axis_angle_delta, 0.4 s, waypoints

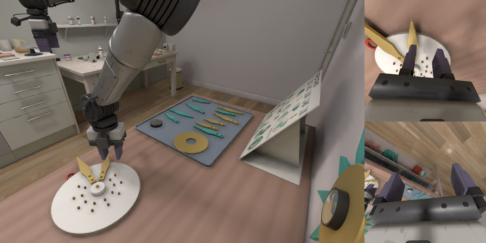R 553 -81 319, 0 0 -100, 0 -100 0, 94. L 298 388 65, 0 0 -100, -98 19 0, 34. Base. Camera 188 863 451, -21 -83 -52, -97 23 2

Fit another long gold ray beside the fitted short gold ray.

right position: -0.1 0.0 0.0
left position: -13.3 0.5 0.3; rotation: 0.01 0.00 -1.00 22.5
base: 0.0 0.0 0.0
